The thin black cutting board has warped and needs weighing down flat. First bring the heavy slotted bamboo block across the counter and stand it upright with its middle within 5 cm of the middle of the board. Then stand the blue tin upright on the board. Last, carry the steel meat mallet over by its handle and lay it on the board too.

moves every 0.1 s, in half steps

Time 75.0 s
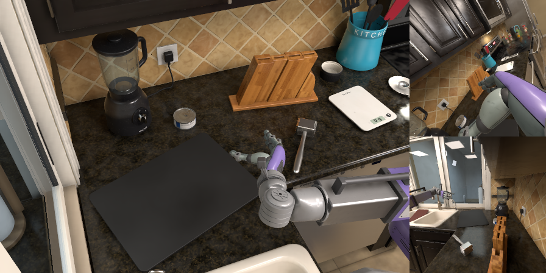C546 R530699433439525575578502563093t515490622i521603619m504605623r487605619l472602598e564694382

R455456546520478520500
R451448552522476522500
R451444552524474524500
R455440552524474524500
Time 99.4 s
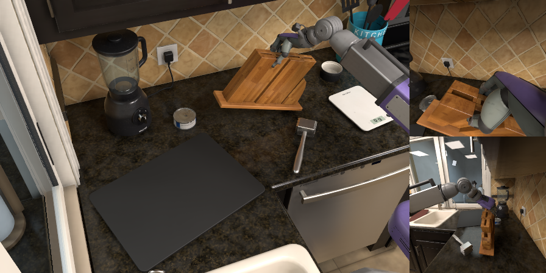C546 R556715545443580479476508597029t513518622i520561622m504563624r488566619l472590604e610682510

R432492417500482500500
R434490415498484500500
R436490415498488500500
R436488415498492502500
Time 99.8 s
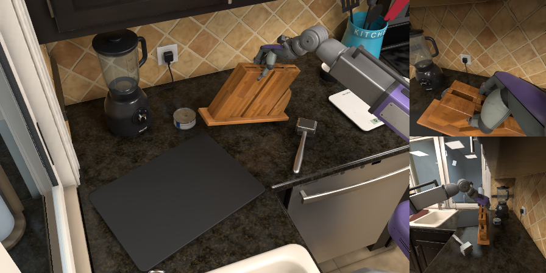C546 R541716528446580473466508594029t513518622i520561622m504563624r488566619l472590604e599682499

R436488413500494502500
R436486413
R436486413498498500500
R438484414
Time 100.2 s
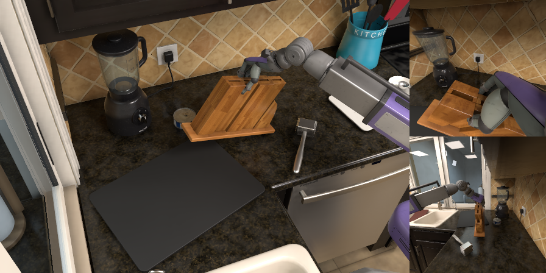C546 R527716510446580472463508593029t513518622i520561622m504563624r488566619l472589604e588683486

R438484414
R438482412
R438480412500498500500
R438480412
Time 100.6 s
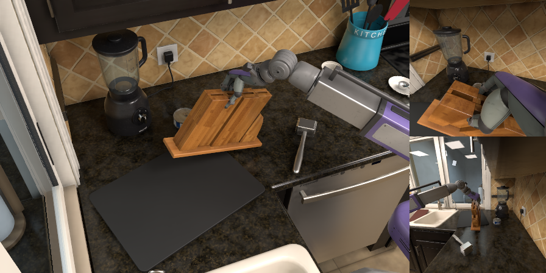C546 R513715493447580472463508592029t513518622i520561622m504563624r488566619l472589604e576682471

R438480412
R438480412
R440478412
R444478416
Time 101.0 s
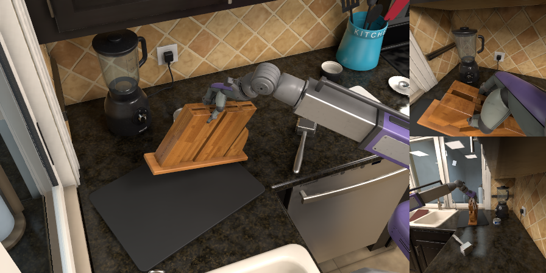C546 R500714475447580472462508592029t513518622i520561622m504563624r488566619l472589604e564680457

R449478425
R458482438
R470490453
R481500468
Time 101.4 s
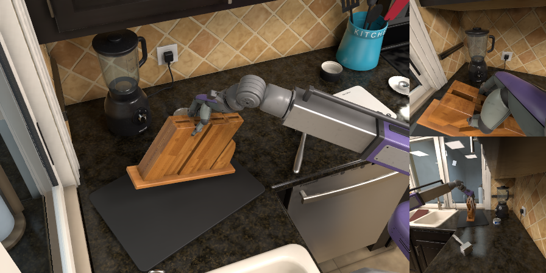C546 R490713462447580471462508592029t513518622i520561622m505563624r488566619l472589604e554679446

R490508481
R493512487500500496500
R489516489503500492500
R483516486505500488500
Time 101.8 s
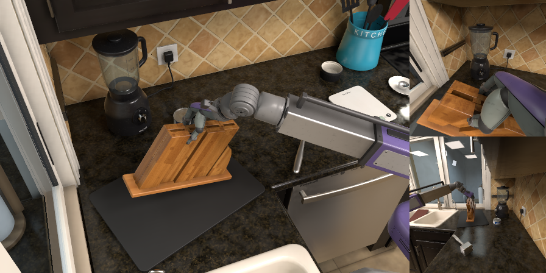C546 R486718458448581472462508592029t513518622i520561622m505563624r488566619l472589604e550682443

R477514486507500487500
R475510484508500485500
R475510484508500485500l500498501
R477510484508500485500
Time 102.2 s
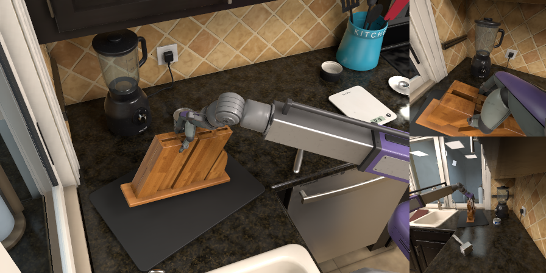C546 R481723455456587477463507593029t513518622i520561622m505563624r488566619l472589604e541684439

R479512484508500485500
R481510486507500487500
R485508489505500488500
R487508491505500488500
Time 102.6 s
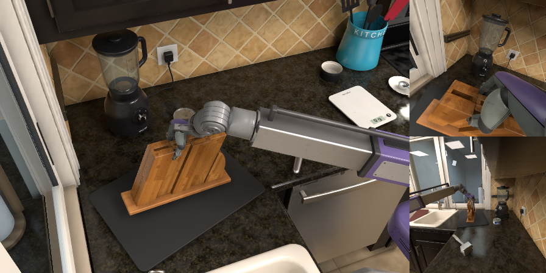C546 R476728453465592481464505593029t513518622i520561622m505563624r488566619l472588605e533686435

R489510491505500490500
R489510491505500490500
R491508491503500490500
R491504493503500492500
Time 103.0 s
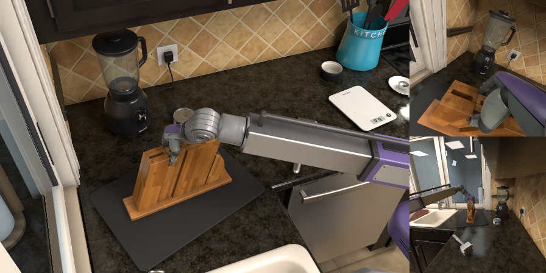C546 R473732451471594484464505593029t514518622i520561622m505563624r488565619l472588605e527689432

R496500496
hold
hold
R502490500
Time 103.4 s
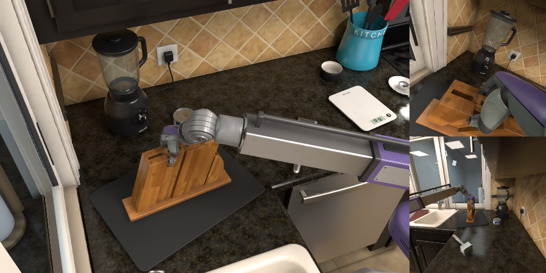C546 R473732451472595485464504593029t514517622i520561622m505563624r488565619l472588605e525689431

hold
hold
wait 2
R504488500
hold
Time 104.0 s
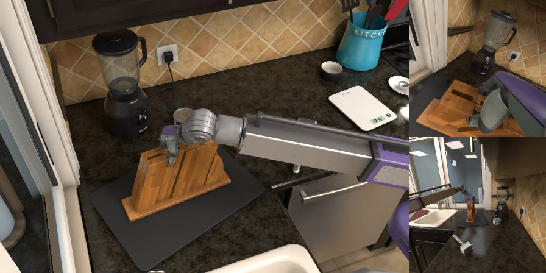C546 R472732451472595485464504593029t514517622i520561622m505563624r488565619l472588605e525688431

Rt503534488l501499500
hold
hold
Rt502534488l499502500
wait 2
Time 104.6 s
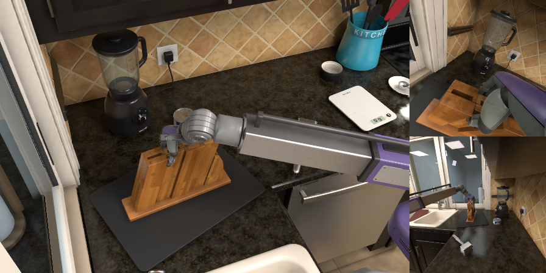C546 R472732451472595485464504593029t514517622i520561622m505563624r488565619l472588605e525688431

R504494498t502532490i500485495m500487494
R502508498t501515497i500493498m500494498r500499500l500499500
Rt500499500i500501500m500501500r500501500
Rl500501500
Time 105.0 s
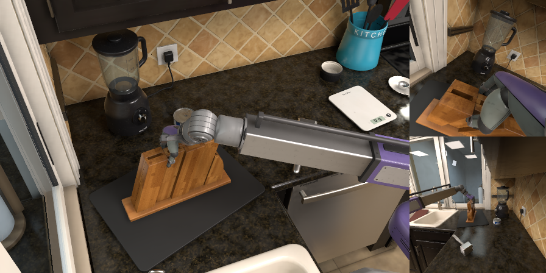C546 R472733451472595485464504593032t514516622i521562622m505564624r488566619l472588605e525689431

R500506498500500498500i500501500m500501500r500501500
Rt500500499m500501500r500501500l500502499
Rt500499500i500502500m500502500r500502500l500502499
Rt500496499i500507500m500506499r500506500l501503499
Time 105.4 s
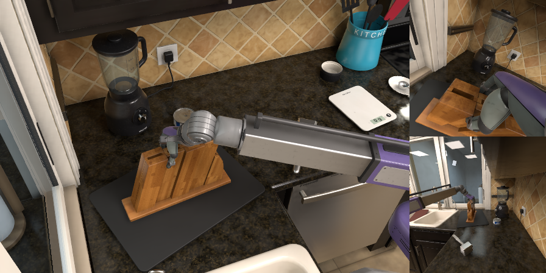C546 R472733451473595485464504593035t514514622i521564622m505566624r488568619l472591604e525690431

R502500500t501494500i500515500m500511499r500510500l500507497
Rt501494500i500520500m500515499r500512500l501507497
Rt501494500m500514499r500512500l500511494
Rt500493500i500511500m500512499r500512500l499507496
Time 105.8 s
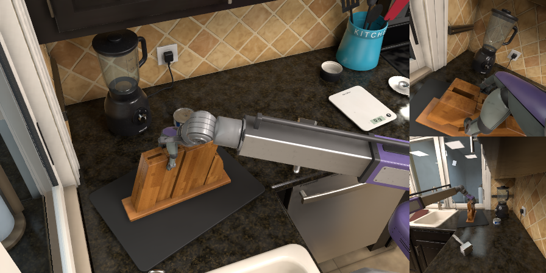C546 R472734451473595485464504593060t515507622i521583623m505582623r488581619l473601599e524690431

Rt500491500i500507500m499511499r500512500l499503498
Rt500490500i500509499m499511500r500512500
Ri500508499m500508500
R502498502t500497500m500505500l500498501
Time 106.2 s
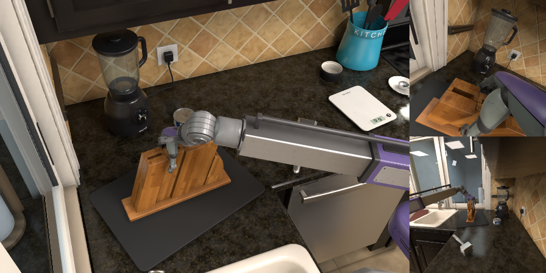C546 R472734451473595485464504593082t515497622i521594622m504594623r488594619l472601598e524690431

Rt500501500
Rt500502500
Rt500503500
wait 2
R510476505t500496500i500503499m500504500r500505500
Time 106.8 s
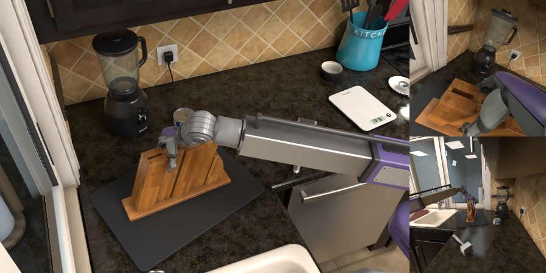C546 R472734451473595485464504593080t515500622i521595622m504595623r488595619l472600599e524690431

R515452508t500493500i501507498m500508500r500507500
R523430514502498500500t500491500i501508497m500510500r500510500
R524426520504494496500m500507500
R523440532509484493500i500503499
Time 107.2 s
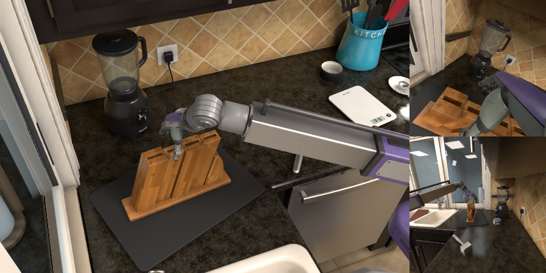C546 R476721454474596486461503592093t515491622i522603619m504605623r488605619l472600599e528680433

R520460544513474487500
R517474552515470485500
R515482554518468484500
R513488557520466484500
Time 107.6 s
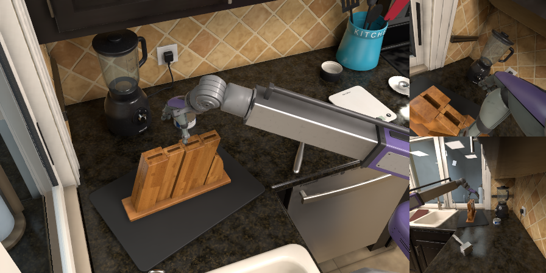C546 R480716465487599493443498582093t515491622i521604619m504605623r488606619l472600599e529674442

R511490557520466484500
R510496561519466486500
R510500561521466488500
R508506565521468488500
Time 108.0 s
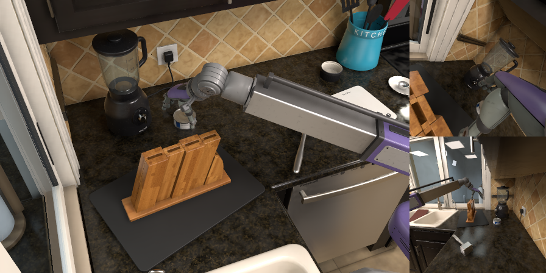C546 R481716477497600506424494565093t515491622i521604619m504605623r488606619l472600599e530674453

R504512567521468488500
R501520572521468488500
R499528578523466490500
R496538582523466492500
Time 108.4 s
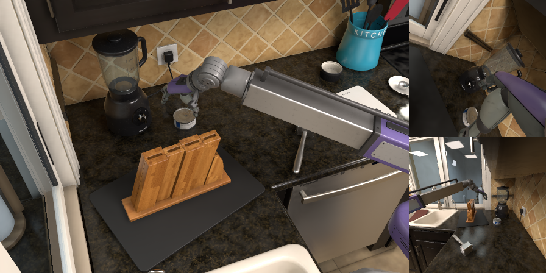C546 R481721493502598521411493545093t515491622i521604619m504605623r488606619l472600599e530678464

R492546584525466494500
R492556582524466496500
R496562580524466498500
R501566568524468500500
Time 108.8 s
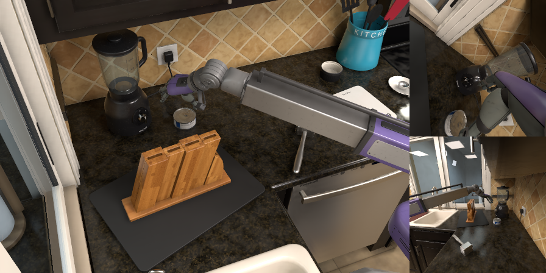C546 R479733510498593537403490521093t515491622i521604619m504605623r488606619l472600599e531689478

R506568563526466500500
R511570553526466502500
R516572546524466502500
R522572538524468504500
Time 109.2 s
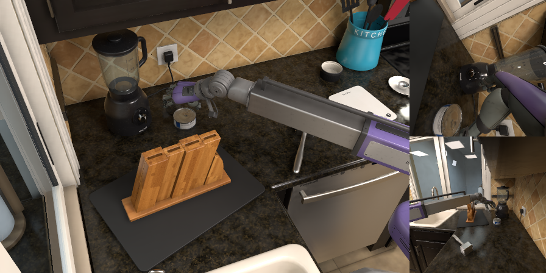C546 R481747521487585551401488496093t515491622i521604619m504605623r488606619l472600599e537705488

R523572530524468504500
R526564523522472504500
R523554516518476504500
R519538510512484503500
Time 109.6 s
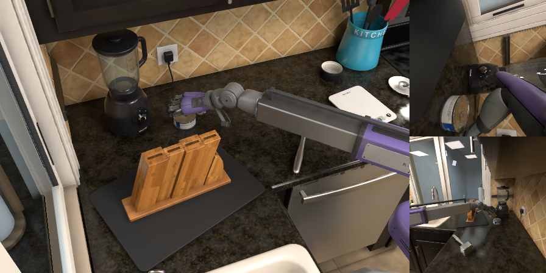C546 R484760526475577558404487476093t515491622i521604619m504605623r488606619l472600599e545720494

R514528505508488503500
R508512501
hold
hold
hold
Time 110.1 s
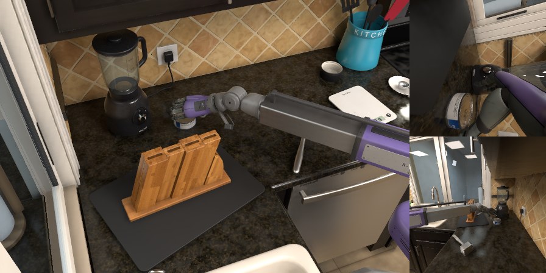C546 R485762526472576559405486472093t515491622i521604619m504605623r488606619l472600599e548725495

hold
hold
R502498496
hold
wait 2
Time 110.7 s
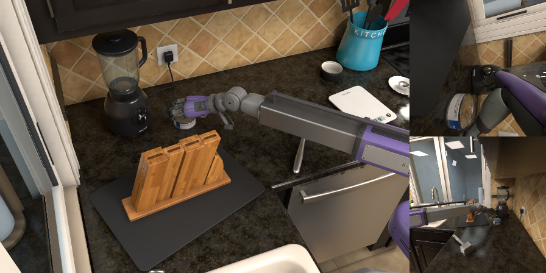C546 R485763526472576559405486472093t515491622i521604619m504605623r488606619l472600599e548725495

R495514508
R490530517
R487542527
R487542531
